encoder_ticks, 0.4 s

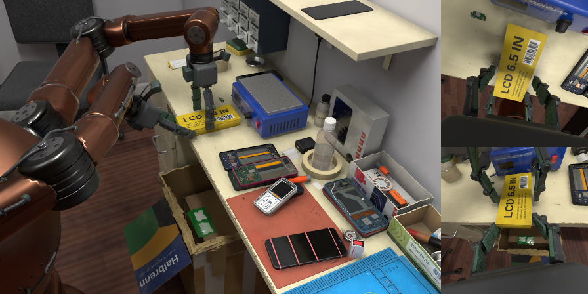R joints 145 -23 -70 59 -115 59 66, 315 564 21, 38 64 -67, 87 -49 2, 89. L joints -52 78 83 101 -81 102 37, 364 620 39, 0 0 -100, 71 -70 0, 96. Torso joints 86. Camera 792 -261 722, -30 71 -64, 92 39 0
3698,1781,1247,2716,735,2716,2797,89,1456,2934,2987,3203,1129,3212,2464,96,86

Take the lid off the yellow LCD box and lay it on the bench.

3697,1781,1247,2715,735,2716,2797,86,1457,2932,2987,3205,1128,3210,2464,77,86
